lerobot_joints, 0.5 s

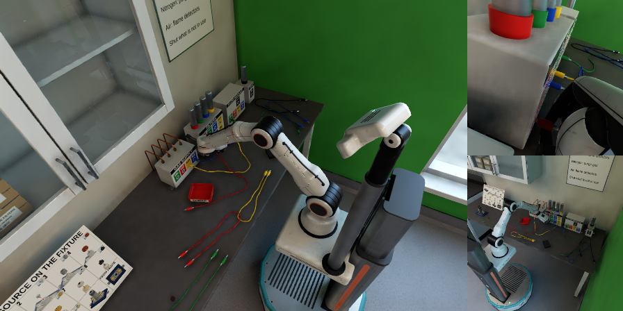R joints 3 42 88 -70 51 120, 772 -168 860, 33 1 -94, 0 -100 -1, 0, tips 24 59 154, 27 73 155, 10 64 90, -14 60 80, -31 59 72. Torso joints 508. Base. Camera -6 683 2049, 39 -55 -73, -85 -51 -7
{"j1.pos": 3.4, "j2.pos": 41.9, "j3.pos": 88.0, "j4.pos": -70.0, "j5.pos": 51.4, "j6.pos": 119.8, "grip.pos": 0, "thumb_x.pos": 23.6, "thumb_y.pos": 59.3, "thumb_z.pos": 154.0, "index_x.pos": 27.0, "index_y.pos": 72.5, "index_z.pos": 155.4, "middle_x.pos": 9.5, "middle_y.pos": 63.7, "middle_z.pos": 89.6, "ring_x.pos": -14.1, "ring_y.pos": 60.0, "ring_z.pos": 80.1, "little_x.pos": -30.8, "little_y.pos": 59.1, "little_z.pos": 72.2, "t1.pos": 507.6, "forward.pos": 0.0, "left.pos": 0.0, "turn_left.pos": 0.0}

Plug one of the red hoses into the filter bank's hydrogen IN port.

{"j1.pos": 3.2, "j2.pos": 40.6, "j3.pos": 89.4, "j4.pos": -70.6, "j5.pos": 51.4, "j6.pos": 120.3, "grip.pos": 0, "thumb_x.pos": 30.7, "thumb_y.pos": 90.9, "thumb_z.pos": 131.8, "index_x.pos": 34.0, "index_y.pos": 42.3, "index_z.pos": 132.2, "middle_x.pos": 9.5, "middle_y.pos": 64.1, "middle_z.pos": 89.2, "ring_x.pos": -15.1, "ring_y.pos": 61.7, "ring_z.pos": 79.4, "little_x.pos": -30.2, "little_y.pos": 59.1, "little_z.pos": 72.1, "t1.pos": 508.0, "forward.pos": 0.2, "left.pos": 0.0, "turn_left.pos": 0.0}
